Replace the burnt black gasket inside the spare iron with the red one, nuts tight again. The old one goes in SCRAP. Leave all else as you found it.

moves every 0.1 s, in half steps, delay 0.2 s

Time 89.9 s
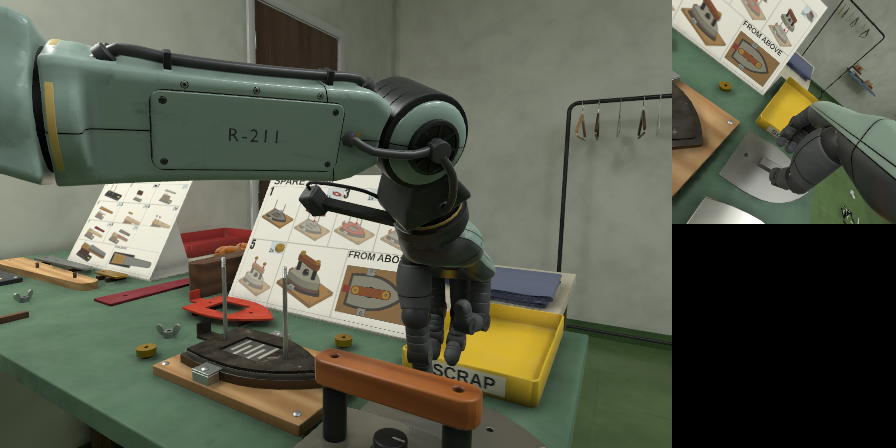C507 R525547363500600500554500584040t519526649i530588651m508582649r487548580e435479300

Rt500469497i491527496m500480451
Ri496514496m501492471
Rt501492498i498505498m501498489
Ri499502499m501500494
hold
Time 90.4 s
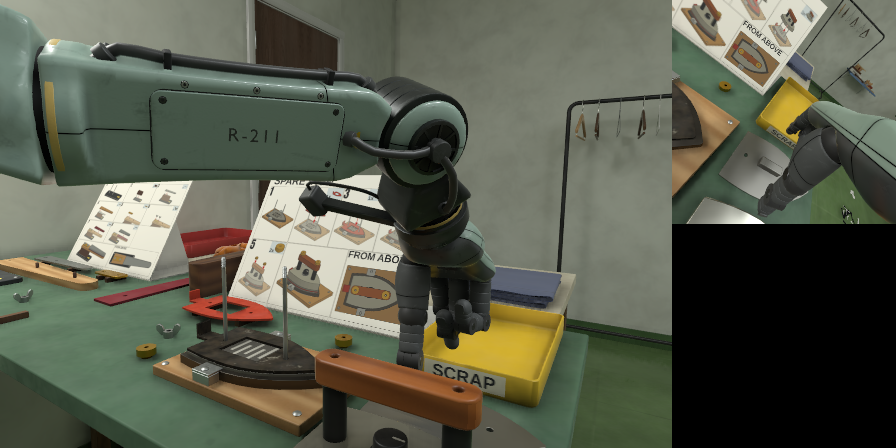C507 R525547363500600500554500584079t519488648i521621650m507552594r487548580e435479300

R500490500502504501500t500503501i499497500
R500472500503510499500t500507501i500494500
R498450499505516498500t500510501i500492500
R498428499507524499500t500511500i500493499
R499412497510530498500t499510500i499493499
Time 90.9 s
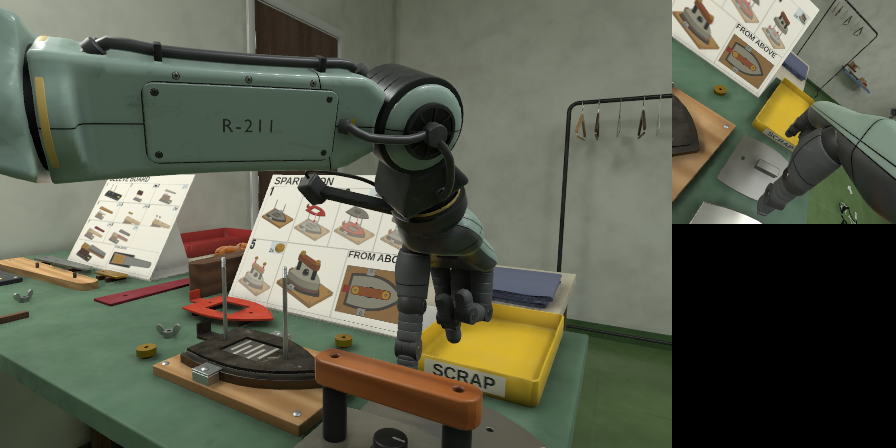C507 R525540363501600503560497580069t520494649i520613651m508552590r487548580e432481299

R498406499510532498500t499510500i499491500
R492410503508532497500t500510500i500490500
R486420507508530497500t500511500i500489500
R473434512507526499500t500511500i500489500
R458452520507524499500t500510500i500490500
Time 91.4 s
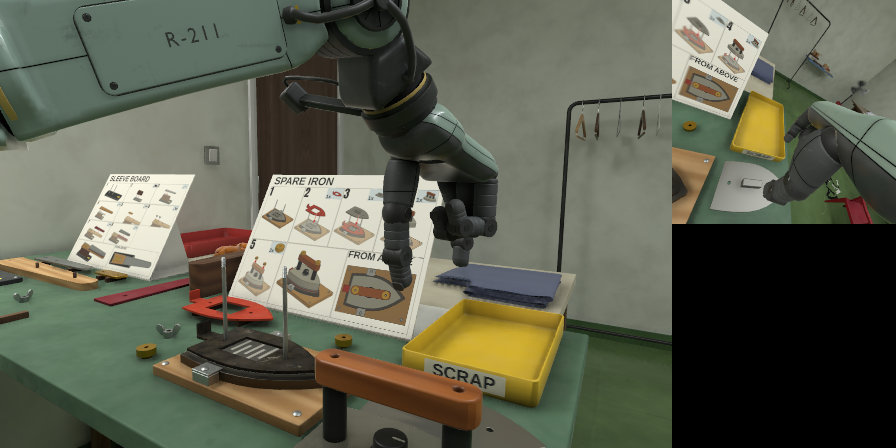C507 R524516363506599511581489558046t520510649i519599650m508552590r487548580e424484298

R443468529507526499500t500510500i500490500
R428484538507528499500t500509500i501489500
R417494541510530498500t500510500i501489500
R412500543510532498500t500510500i500494500
R409502544510534498500t500506500i500498500
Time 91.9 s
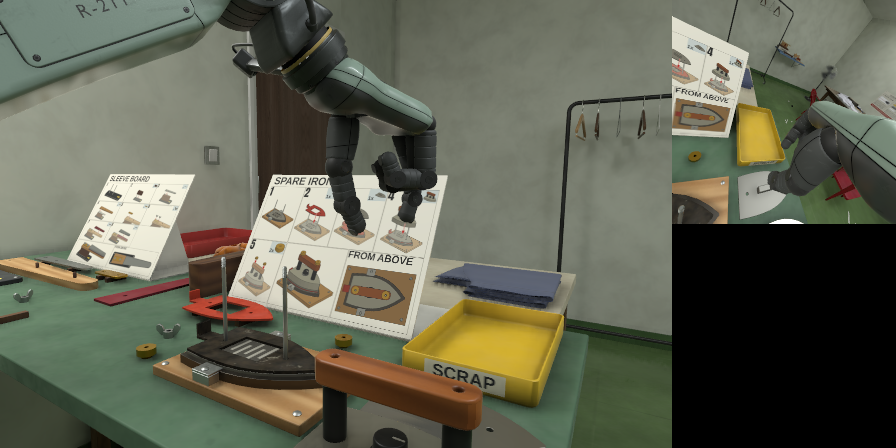C507 R507508372512598517593483533023t519525649i520582650m508552589r487548580e411488298

R409502544510534498500t501505499i501492499m500500499r500500499
R412502543510532498500t500500499i500498500m500501500r499500500
R411502545510532498500t500503500i500499500r500500501
R411502545510534498500t500507499i501494499m500500499r500500499
R411502545510534498500t500499500i500501500m499500500r501500500
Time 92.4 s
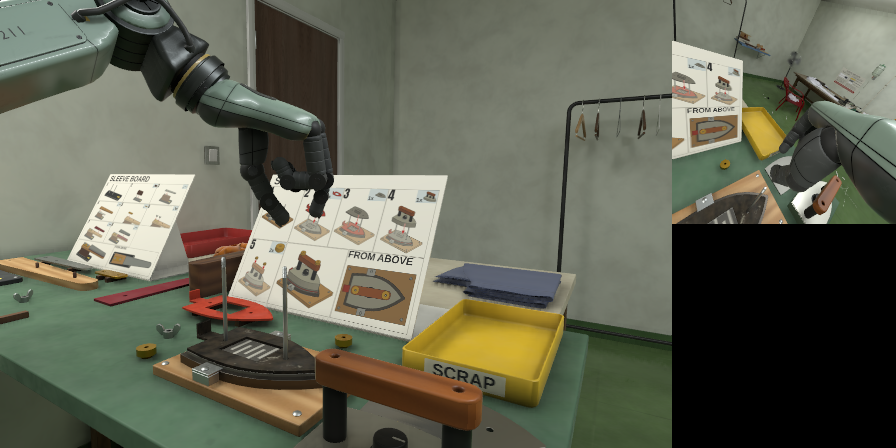C507 R482508384521595522598478499013t520532648i521577650m508553589r486548580e400490298

R410504547509532500500t500500501
R410504547509532500500t500498501m500500501r500500501
R419510542509530500500
R431522537506528501500
R446538528506526501500
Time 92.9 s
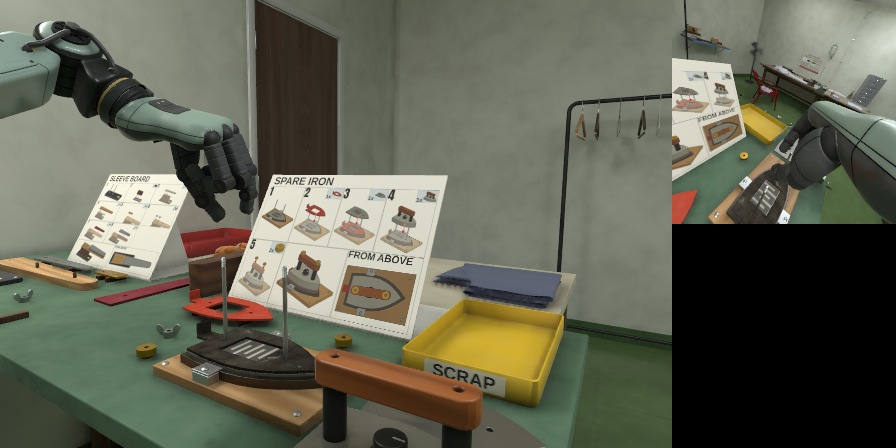C507 R458508396532592523591477466012t520534649i521578650m508553590r487548580e395488308

R460552521506524501500
R474568514506524501500
R488584508509528500500
R496590505509530500500
R499586502509530500500
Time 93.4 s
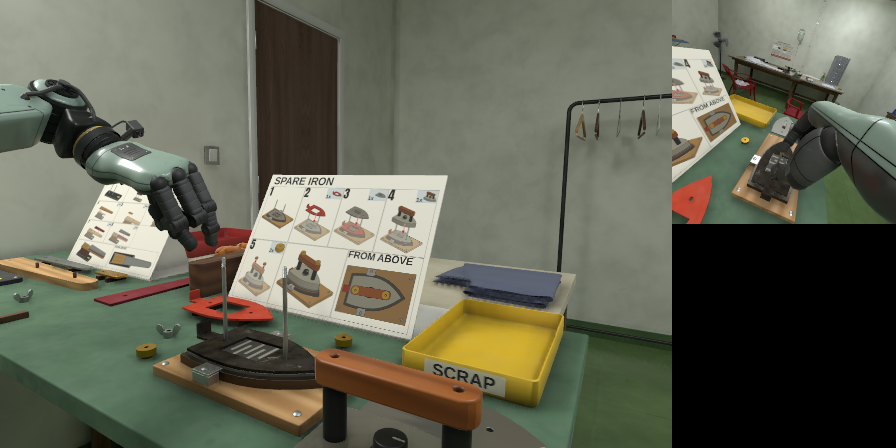C507 R448525401539590521579479442012t520534649i521578650m508553590r487548580e392485318

R497572501507524499500
R498554499504514500500
R498542499
R501538498501502503500
R501538498
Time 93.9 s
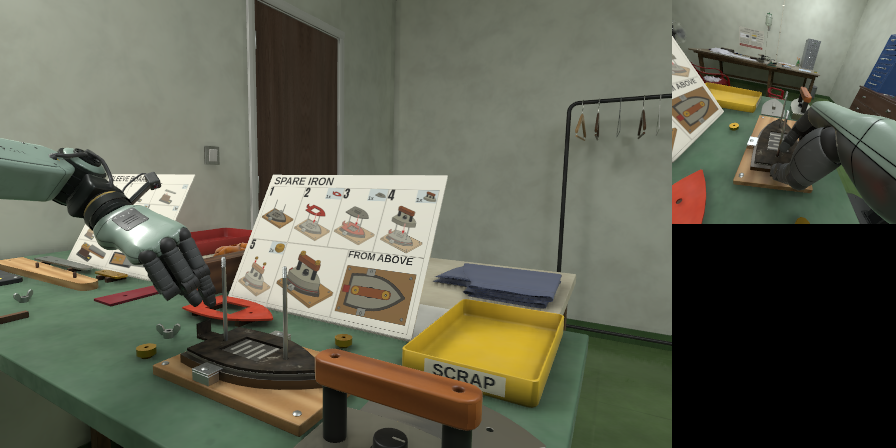C507 R448544401544588518567481428012t520534649i521578650m508553590r487548580e393480327

R500536500
R499528502
R499514502
hold
hold
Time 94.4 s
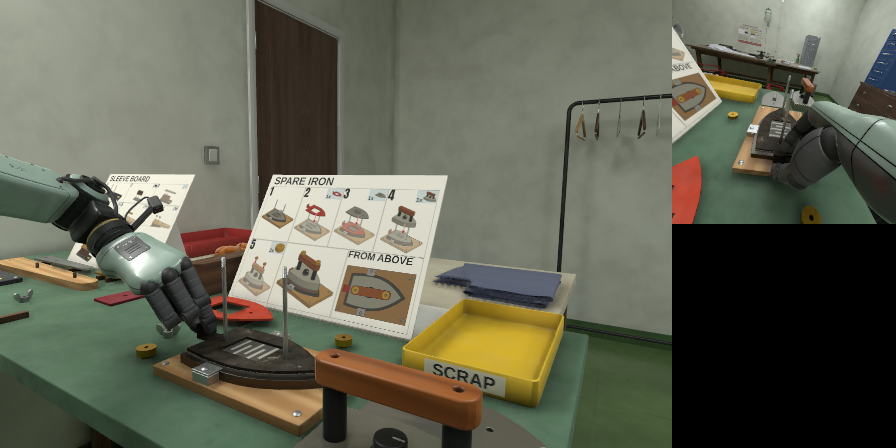C507 R448552401544588518566482427012t520534649i521578650m508553590r487548580e393479330

Rt500503500i500499500
R500498500t500506500i500495500
R498500499t500506500
Rt500505500i501495500
R500500500t500505500i501495500
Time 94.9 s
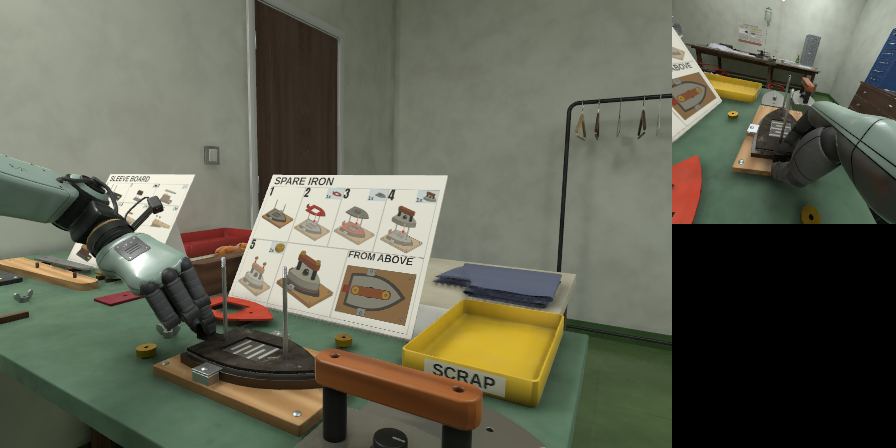C507 R448552401543588518566482427005t520539649i521574650m508553590r487548580e393479330

Rt500505500i501495500
Rt499505500i500495500
Rt499505500i500495500
Rt500505500i501495500
Rt501509497i501491497r500500499
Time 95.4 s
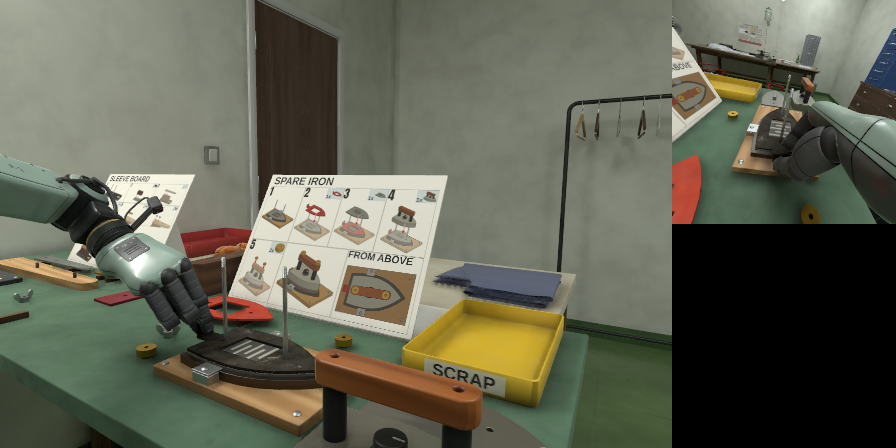C507 R448552401543588518566482427000t519546649i522568651m508553590r487548580e393479330

Rt504528487i506472486m500500497r500500497
Rt507545474i510456472m500499496r500500496
Rt508550469i511453467
Ri511453467m500500496r500500496
R500492500496500494500i511452467m500500496
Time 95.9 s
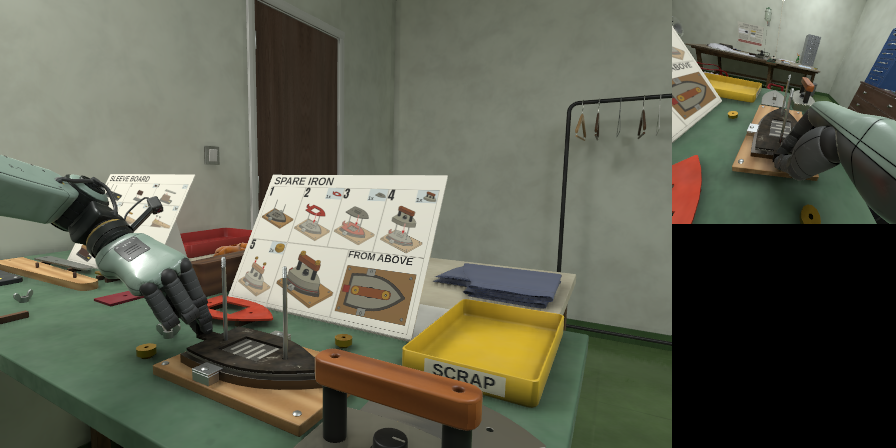C507 R448552401543588518566482427000t519549648i522565650m508552586r487548576e393479330

R497484501493500490500m500500496r500500497
R497472501495500491500t509547470m500500496r500501497
R500460500496500494500
R501452498t509546471i512450465m500500496r500501497
R501448498
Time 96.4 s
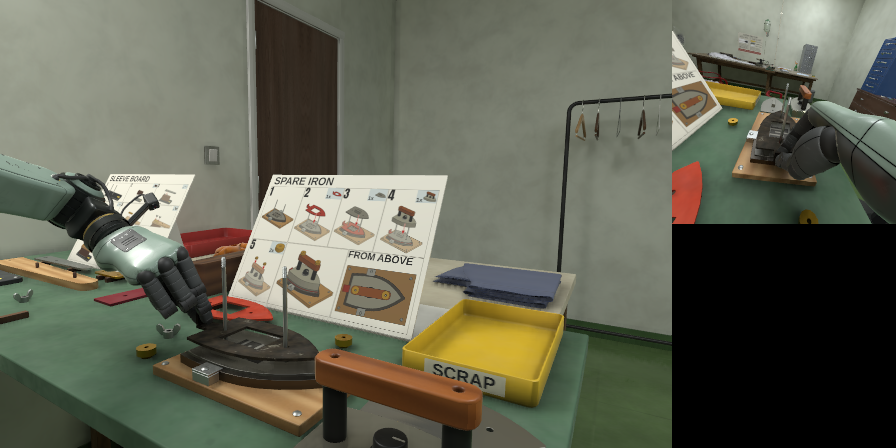C507 R448546401548586515565476428000t519551647i522567650m508552580r487549571e392478331

R501448498m500501497r500501497
R501448498499500497500
R501446498
R498446499t509545472m500501499r500501499
R501446498
